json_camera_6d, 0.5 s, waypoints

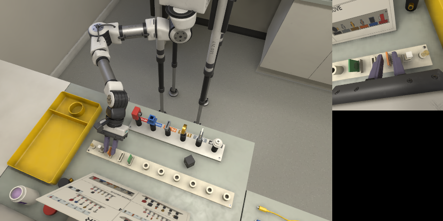R -230 163 894, -22 91 34, -94 -30 18, 22. Base. Camera 903, -1 -50 -86
{"arm": {"position": [-0.230, 0.163, 0.894], "rotation": [-0.267, 0.275, -0.924, -0.938, -0.295, 0.183], "gripper": 0.022}, "base": [0.000, 0.000, 0.000]}

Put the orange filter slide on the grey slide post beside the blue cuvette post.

{"arm": {"position": [-0.230, 0.163, 0.894], "rotation": [-0.264, 0.277, -0.924, -0.939, -0.292, 0.181], "gripper": 0.010}, "base": [0.000, 0.000, 0.000]}
